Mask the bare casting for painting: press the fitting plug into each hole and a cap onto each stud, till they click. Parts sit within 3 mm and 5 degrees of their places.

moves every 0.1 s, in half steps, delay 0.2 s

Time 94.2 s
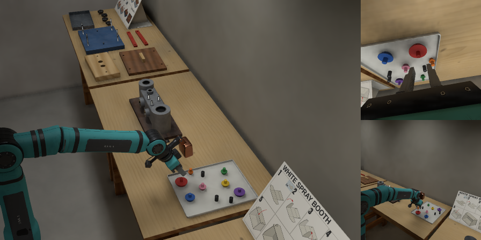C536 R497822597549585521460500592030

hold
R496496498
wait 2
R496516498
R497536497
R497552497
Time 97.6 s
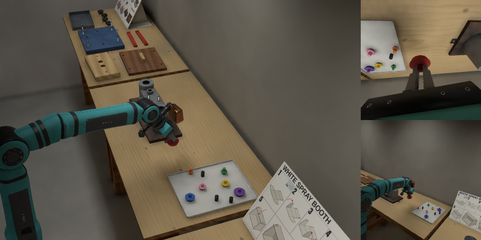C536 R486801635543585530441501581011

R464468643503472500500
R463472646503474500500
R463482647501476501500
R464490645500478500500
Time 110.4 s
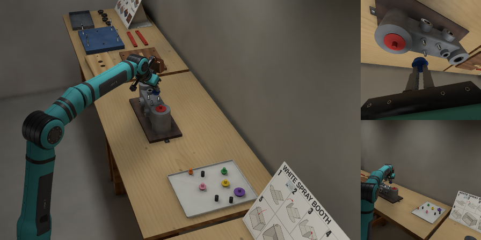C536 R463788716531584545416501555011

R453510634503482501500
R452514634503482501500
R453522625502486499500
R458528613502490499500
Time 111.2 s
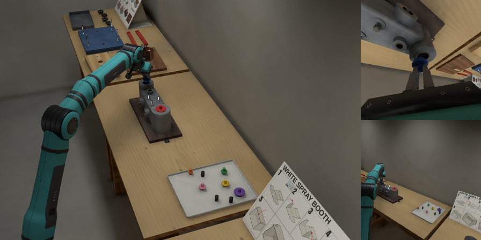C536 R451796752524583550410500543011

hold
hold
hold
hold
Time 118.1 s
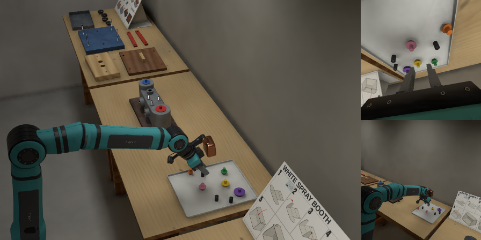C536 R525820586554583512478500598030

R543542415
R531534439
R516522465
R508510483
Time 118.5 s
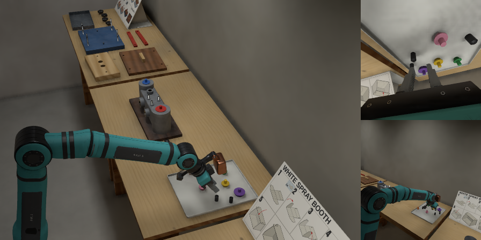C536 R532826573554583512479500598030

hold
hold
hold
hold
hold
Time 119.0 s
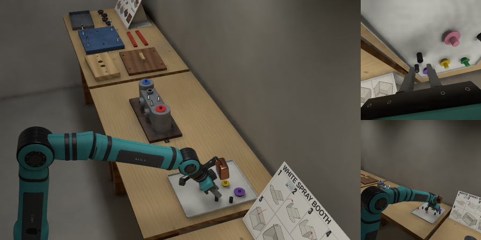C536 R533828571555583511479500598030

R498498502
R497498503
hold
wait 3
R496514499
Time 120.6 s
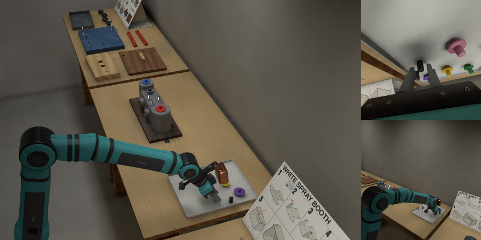C536 R533834571555583511479500598030

hold
hold
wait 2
R498476502
R496454507
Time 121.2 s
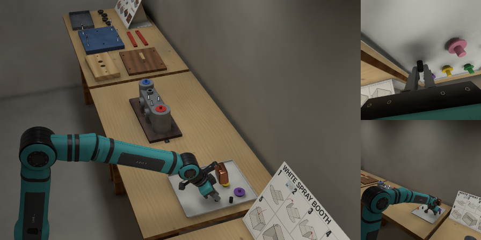C536 R533834571555583511479500598015

R489428530
R482414557
R471412588500498500500
R463416607500496500500
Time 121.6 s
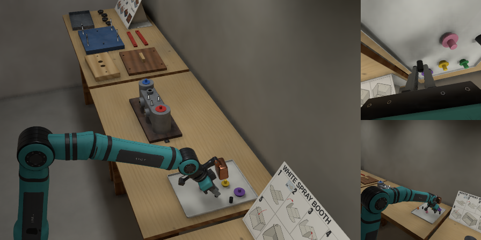C536 R531824576555583511479500598015

R458424620502494498500
R454430625502494498500
R452436629502492500500
R450442632500492500500
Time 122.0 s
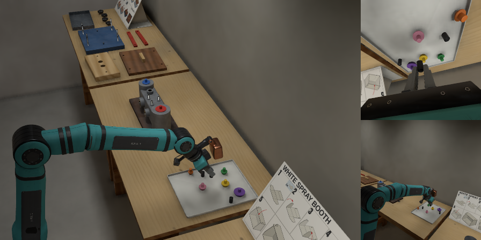C536 R525812595555583513477500597015

R449448634500492500500
R445452633500492500500
R443456634502492501500
R442460633502490501500
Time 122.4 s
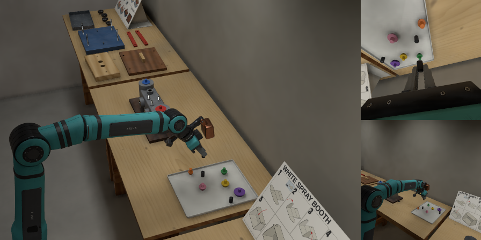C536 R517804616554583515473501596015

R442462635502490501500
R441466635502490501500
R440468634502492501500
R439472633502492501500
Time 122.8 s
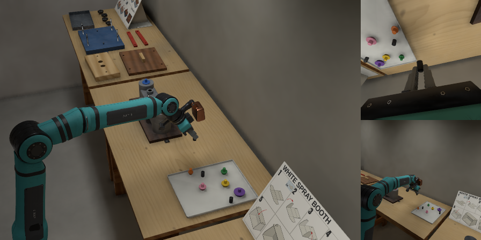C536 R508798638553583518468500595015

R439476633500492500500
R437480635500490500500
R436482634500490500500
R436484634502492501500
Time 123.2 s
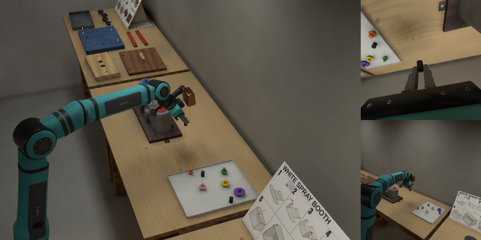C536 R499795657552583519464501593015

R434488633502492501500
R435488633502492501500
R433494633502492501500
R432496632502492501500
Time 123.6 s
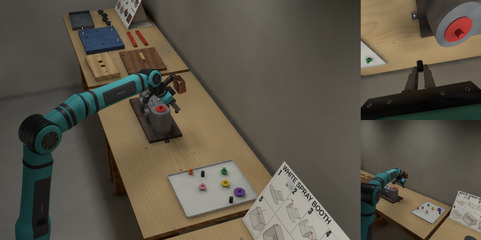C536 R488793682551583522460501592015

R431502629502492501500
R432504629500492500500
R433512623
R439516613
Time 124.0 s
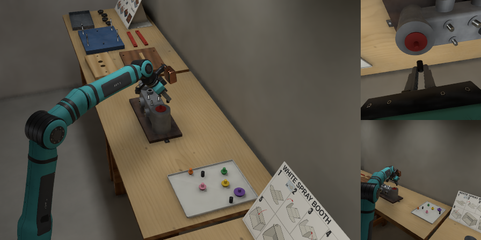C536 R477794703550583524456500590015

R449520589
R464518563
R479512534
hold
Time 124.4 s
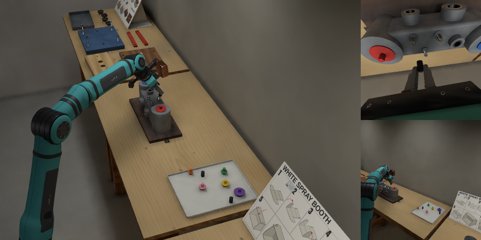C536 R470797717550583524455501589015

hold
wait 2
R498498499
hold
R499498497
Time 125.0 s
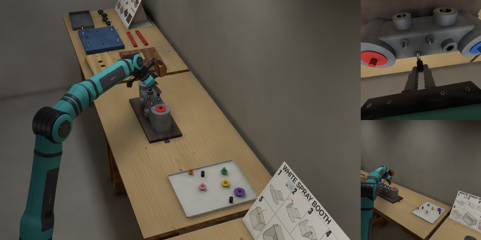C536 R469798719550583525455500589015

hold
hold
R498500495
R500506496
R500510496
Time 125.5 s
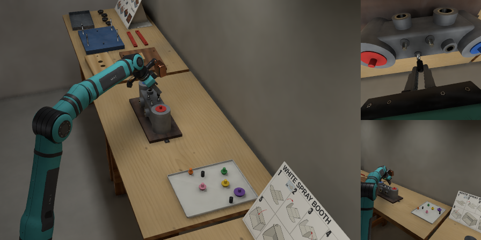C536 R469798719550583525455500589015

R499512497
R499510497
hold
hold
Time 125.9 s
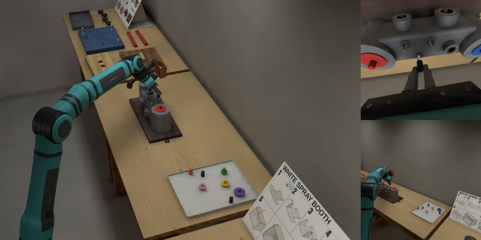C536 R469800719550583525455500589015

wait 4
R500494496
hold
hold
R499506497
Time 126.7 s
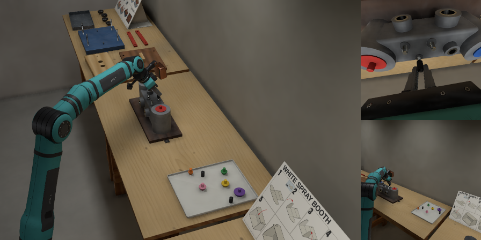C536 R469801719550583525455500589015

R499514497
R499524497
R499524497
R499520497
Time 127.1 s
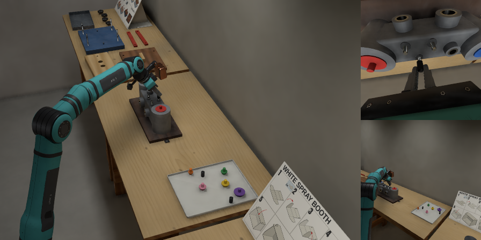C536 R469802719550583525455500589015

R499512497
hold
R499506497
R499500497
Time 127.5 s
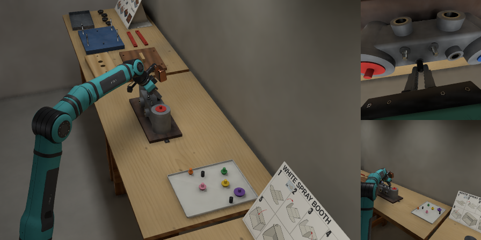C536 R469805719550583525455500589015

R499494497
hold
R499492497
hold
hold
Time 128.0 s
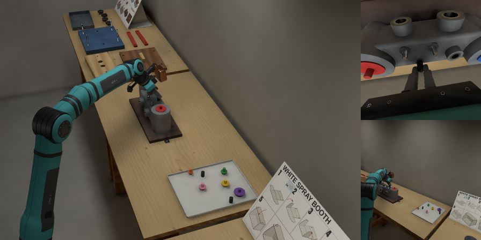C536 R469805719549583525455500589015

R500492496501500498515
hold
hold
hold
hold
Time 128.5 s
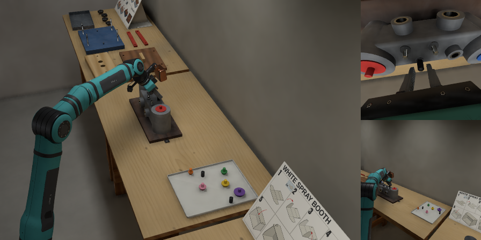C536 R469804718550583525455500589030

hold
hold
R494478495
R490458488
R499440462
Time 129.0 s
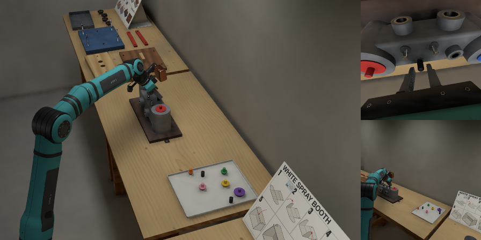C536 R469804718550583525455500589030

R515438434500502500500
R536452402500504500500
R552470383500506500500
R561488372500508500500
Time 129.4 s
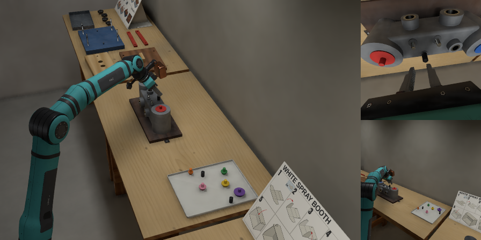C536 R471795708550583524456500590030

R565498369500508500500
R566506370500508500500
R568510370500508500500
R567514370500508500500
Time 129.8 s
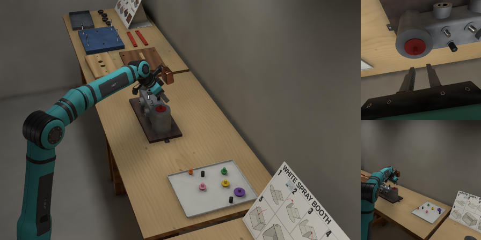C536 R481794690551583523459500591030

R569516371500508500500
R568518370500510500500
R568522370498510499500
R568524370499510497500
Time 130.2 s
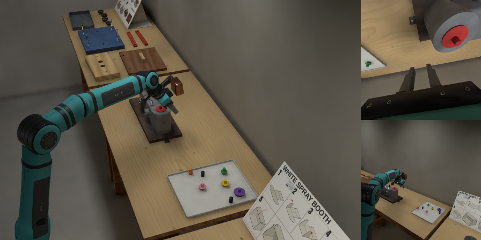C536 R493798667552583521464499593030

R568524372499510497500
R568524371501510498500
R567526373500508500500
R568526373500508500500
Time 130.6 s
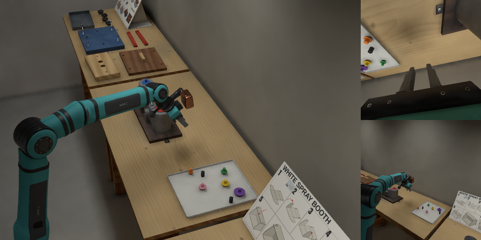C536 R503802650553583518468500595030

R566528372498508499500
R567530372498510499500
R567530374498510499500
R567532374501510498500
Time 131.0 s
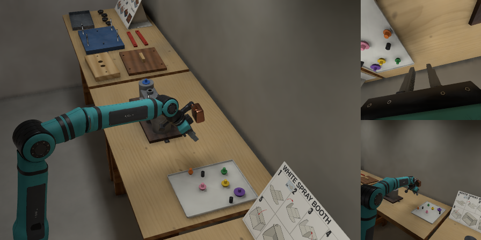C536 R515807627554583515473500596030

R567532375501508498500
R565534374500508498500
R566536374498508500500
R566536376498508500500
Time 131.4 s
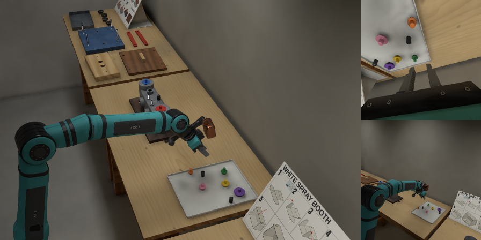C536 R526813607555582513478499597030

R567536376498508500500
R565538377
R564540378
R561540386
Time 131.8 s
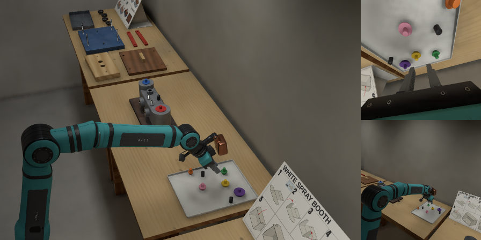C536 R536818590555583511481500598030

R555538394
R542534416
R532530439
R517518467
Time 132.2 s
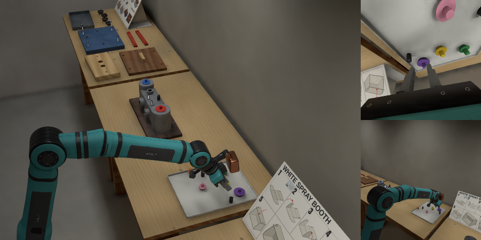C536 R546826571555583511481500598030

R507508483
hold
hold
hold
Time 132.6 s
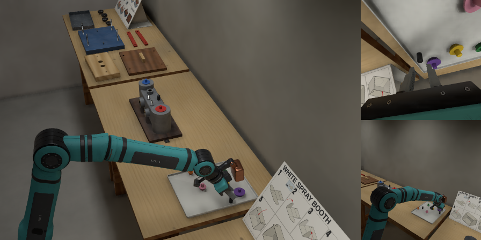C536 R548828568555583510482500598030

hold
hold
R497498504
R497498506
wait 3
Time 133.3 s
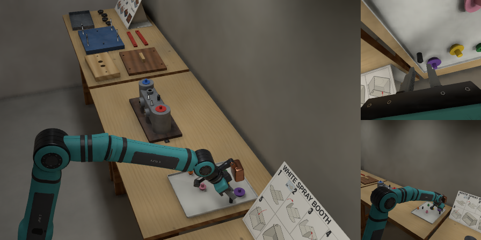C536 R548828569555583510482500598030

hold
R496512499
R496528499
R496536501
R498532502
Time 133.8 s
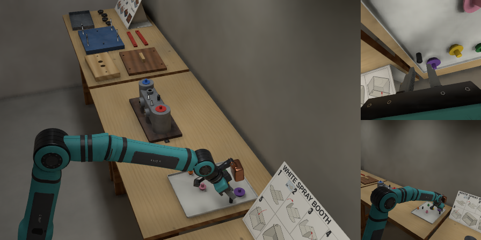C536 R547830569556583510482500598030

R498518502
hold
hold
hold
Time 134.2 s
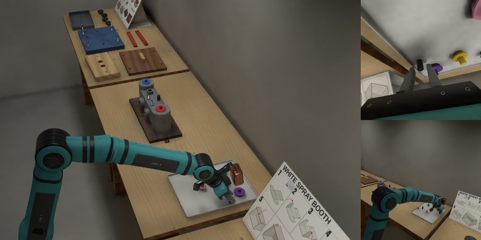C536 R547834569556583510482500598030

R498498500500500500470
hold
hold
hold
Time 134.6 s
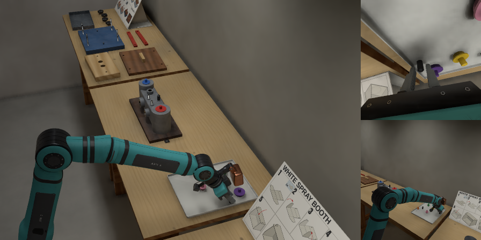C536 R547834569555583510482500598015

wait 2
R498478502
R495454505
R485426524
R473412548
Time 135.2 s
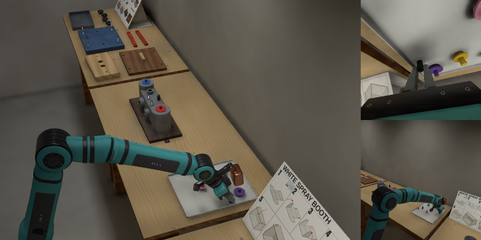C536 R547832569555583510482500598015

R457410575500498500500
R448414594500496500500
R439420609500494500500
R435430614500494500500
